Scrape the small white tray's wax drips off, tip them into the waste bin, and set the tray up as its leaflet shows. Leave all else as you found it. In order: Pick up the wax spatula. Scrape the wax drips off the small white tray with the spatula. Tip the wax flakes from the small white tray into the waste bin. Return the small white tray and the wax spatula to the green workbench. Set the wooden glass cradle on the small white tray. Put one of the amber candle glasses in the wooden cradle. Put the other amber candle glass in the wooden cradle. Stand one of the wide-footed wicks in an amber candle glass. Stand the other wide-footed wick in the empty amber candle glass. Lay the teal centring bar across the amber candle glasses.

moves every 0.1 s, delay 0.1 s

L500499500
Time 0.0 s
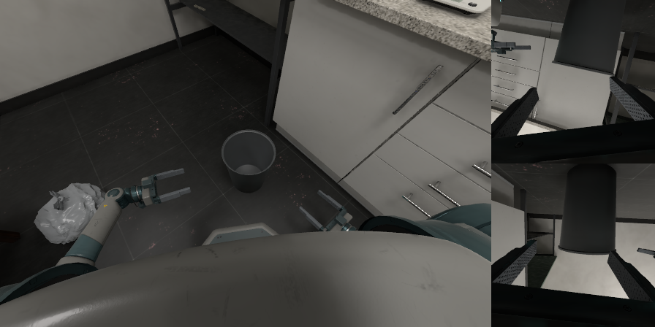C560 R578704318438517576422490438128e601637206 L436681333589519541455535582128e383636228 E492560

L500499500 E501490
E504466
E508440
E509427
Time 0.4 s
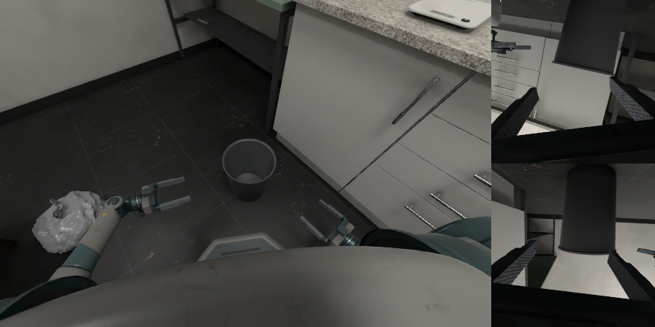C554 R579706316439517577421490439128e600639203 L437683332590519539456535583128e383638228 E493554

E508437
hold
hold
hold
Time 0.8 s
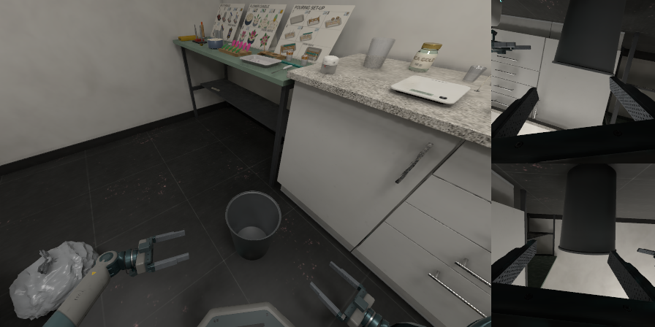C542 R581710311441517579419490442128e599643197 L440687331591519537459535584128e383642228 E494542

hold
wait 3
R500498499 L500498500
R500495499e500496500 L500495500e500496500
R500490500e500491500 L500490499e500491500
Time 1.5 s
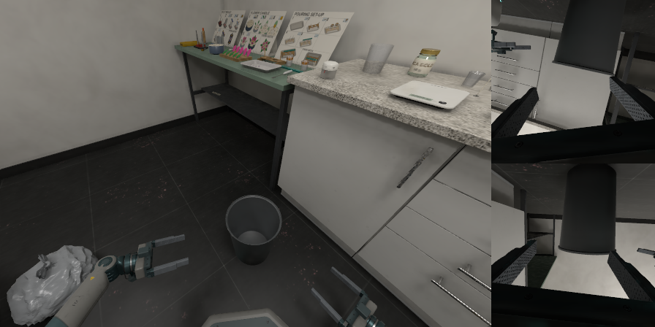C541 R581710310441517579419490442128e599643197 L440687331591519537459535584128e383642228 E494541

R500485500e500485501 L500485499e500485500
R500480500e500480501 L500480499e500480500
R500475500e500476500 L500475500e500476500
R500470500e501473498 L500470500e498473499
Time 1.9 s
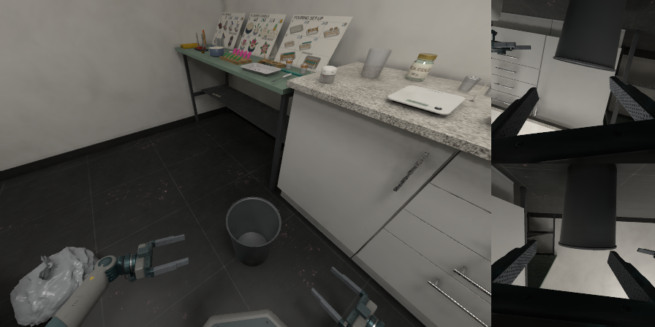C541 R581710310441517579419490442128e600643197 L440687331591519537459535584128e382642228 E494541

R500468500e501472497 L500468500e498473498
R501469499e501473497 L500469499e498473498
R501472499e501474499 L500472499e499474499
R500474500e500475500 L500474499e500475500
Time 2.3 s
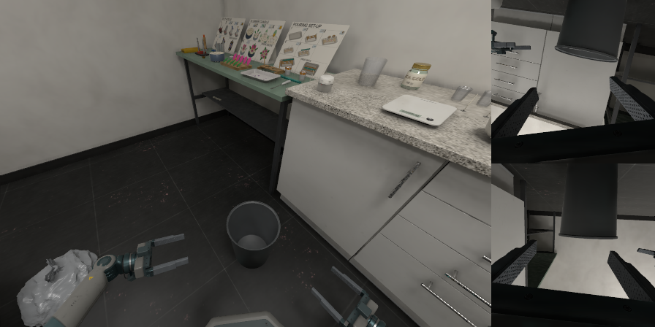C541 R581709310441518579419490442128e600644196 L440686331591519537459535584128e382643227 E494541

R500475500e500476501 L501475500e501475501
R500475500e500475501 L501475500e501475500
R500474500e500475500 L500473500e500474500
R500474500e500475500 L500474499e500475500
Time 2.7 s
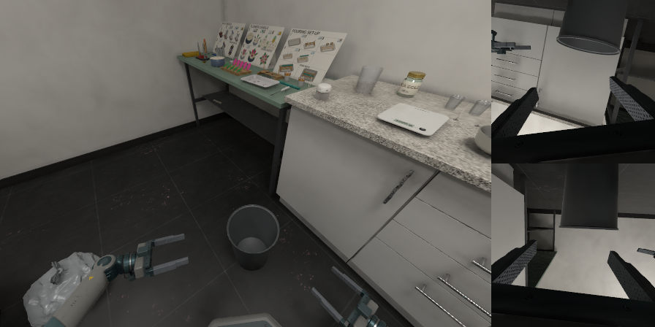C541 R581709310441518579419490442128e600644196 L440686331591519537459535584128e382643227 E494541

R500475500e500476501 L500475499e500475500
R500475499e500475500 L500475499e500475500
R500475499e500475501 L500475500e501475500
R500474499e500475500 L500474500e500475500
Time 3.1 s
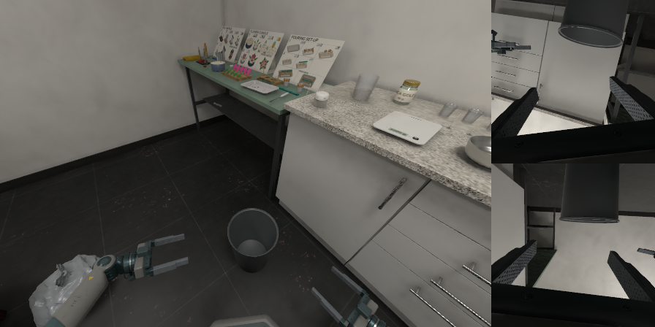C541 R581709310441517579419490442128e600644196 L440686331591519537459535584128e382643227 E494541

R500474500e500475500 L500474500e500475500
R500475500e499476501 L500475500e500475500
R500474500e500475500 L500474499e500475500
R500475500e500475500 L500474499e500475500
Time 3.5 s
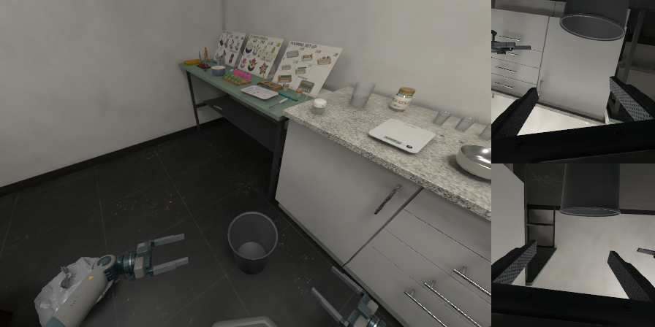C541 R581709310441517579419490442128e600643196 L440686331591519537459535584128e382642227 E494541

R500475499e500475501 L500475499e500475500
R500475499e500475500 L500474500e500475500
R500475500e500476501 L501475500e501476500
R500475500e500476500 L501475500e500476500
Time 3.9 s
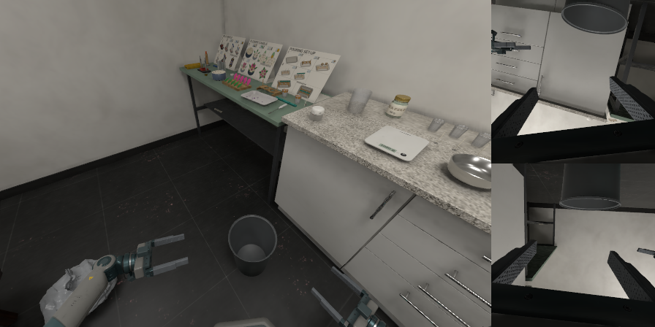C541 R581709310441517579419490442128e600643196 L440686331591519537459535584128e382642227 E494541

R500476500e500476501 L500476499e500476500
R500478499e499477502 L500478499e501476501
R500482499e498479504 L500482499e503478502
R500488499e498485503 L500487500e503485502
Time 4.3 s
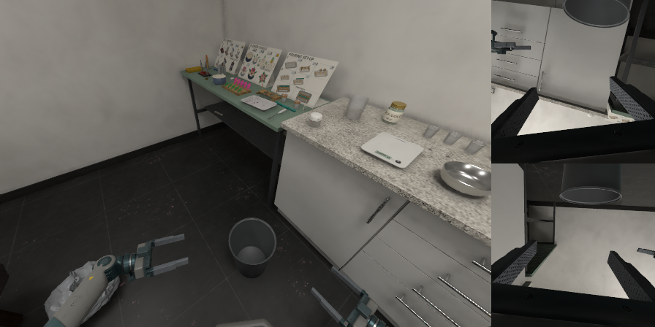C541 R581709310441517579419490442128e600644196 L440686331591519537459535584128e382643227 E494541

L500493500
hold
R500498500
hold
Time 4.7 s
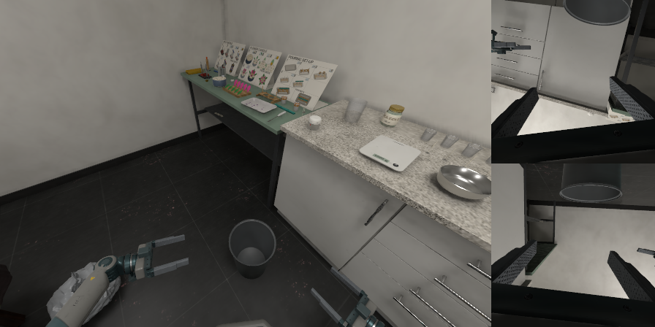C541 R581711310441517579419490442128e599644197 L440688331591519537459535584128e383642228 E494541

hold
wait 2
R501497499 L500496499
R501492499e500493500 L500492499e500493500
R501487499e500487501 L500486500e500487500
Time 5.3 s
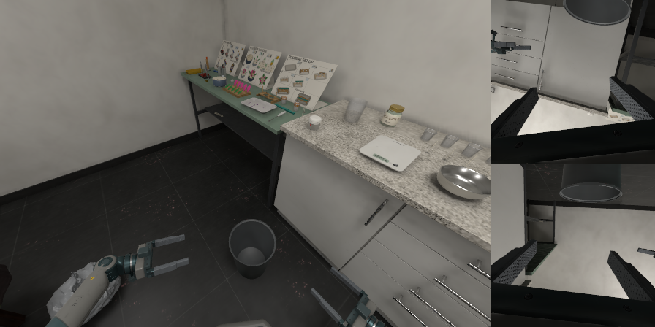C541 R581710310441517579419490442128e600643197 L440687331591519537459535584128e383642228 E494541

R500481500e499481501 L501481500e501480501
R500477500e500478501 L501477500e500477500
R500472500e501474498 L501472499e498474499
R500469499e502472496 L500468499e497473498
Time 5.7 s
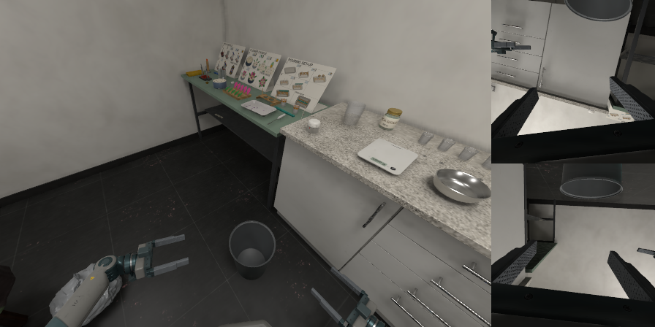C541 R581710310441517579419490442128e600642196 L440687331591519537459535584128e382641228 E494541

R500469499e501473497 L500469499e497473498
R500472499e500474498 L500471499e499474499
R500473500e500475500 L500474499e500475500
R500475500e500476501 L500475499e501476500
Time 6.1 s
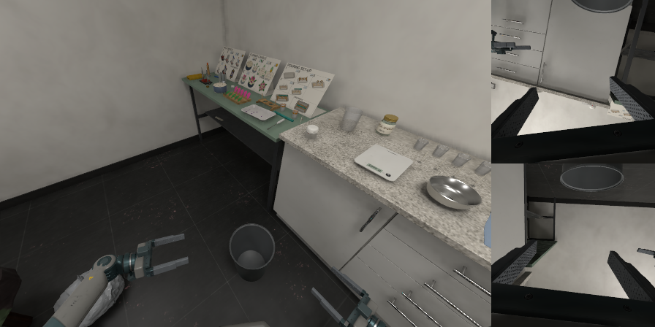C541 R581709310441518579419490442128e600642196 L440686331591519537459535584128e382640227 E494541

R500475500e500476501 L500475499e500476500
R500476500e500476501 L500475500e500476500
R500476499e500476501 L500476500e500476501
R500475499e500475500 L500475500e500475500
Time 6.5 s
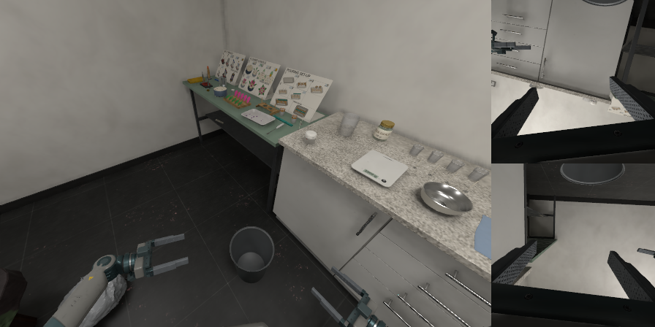C541 R581709310441517579419490442128e600642196 L440686331591519537459535584128e382641227 E494541

R500475499e500475500 L500475499e500475500
R500474499e500475500 L500473499e500475499
R500475500e500475500 L500474499e500475500
R501474500e500475500 L501474499e500475500
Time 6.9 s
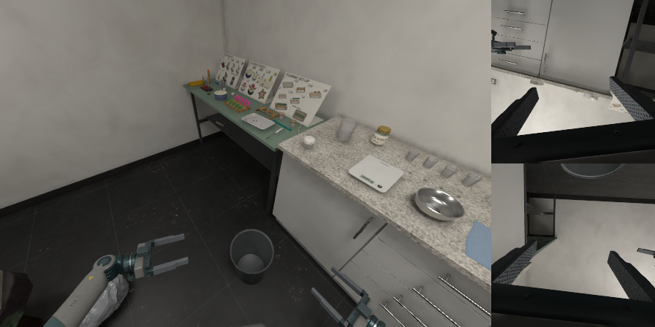C541 R581709310441517579419490442128e600642196 L440686331591519537459535584128e382640227 E494541

R501474500e500475500 L501474499e500475500
R500475499e499475500 L500475499e501475500
R500474499e500475500 L500474499e500475500
R500475499e500475500 L500475499e500475500
